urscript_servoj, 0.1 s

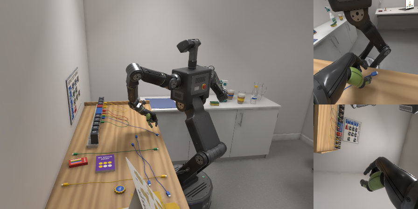R joints -13 43 53 119 125 -71 -104, 368 -366 329, 92 27 -27, -15 91 40, 7, tips 15 31 124, 15 63 126, 7 43 74, -10 40 66, -21 39 60. L joints 4 113 -63 131 129 -53 -92, 47 344 70, -51 5 -86, 5 100 3, 13, tips 15 -27 124, 15 -67 125, 6 -43 74, -10 -40 66, -22 -39 59. Torso joints 439. Base. Camera -1056 1314 781, 70 -63 -35, -66 -75 3
servoj([-0.2184, 0.7446, 0.9309, 2.0799, 2.1859, -1.2445, -1.8153]) # right
rq_move(236) # right
set_thumb([0.015, 0.031, 0.124]) # right
set_index([0.015, 0.063, 0.126]) # right
set_middle([0.007, 0.043, 0.074]) # right
set_ring([-0.010, 0.040, 0.066]) # right
set_little([-0.021, 0.039, 0.060]) # right
servoj([0.0734, 1.9745, -1.1002, 2.2864, 2.2506, -0.9186, -1.6065]) # left
rq_move(220) # left
set_thumb([0.015, -0.027, 0.124]) # left
set_index([0.015, -0.067, 0.125]) # left
set_middle([0.006, -0.043, 0.074]) # left
set_ring([-0.010, -0.040, 0.066]) # left
set_little([-0.022, -0.039, 0.059]) # left
set_torso([0.439])
set_base([0.000, 0.000, 0.0000])

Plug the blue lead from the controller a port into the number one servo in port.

rq_move(237) # right
set_thumb([0.016, 0.032, 0.125]) # right
set_middle([0.007, 0.044, 0.074]) # right
set_little([-0.021, 0.039, 0.059]) # right
servoj([0.0349, 1.9061, -1.1406, 2.2568, 2.2146, -0.9032, -1.6200]) # left
rq_move(219) # left
set_middle([0.006, -0.044, 0.074]) # left
set_little([-0.021, -0.039, 0.059]) # left
set_base([0.000, 0.000, -0.0001])
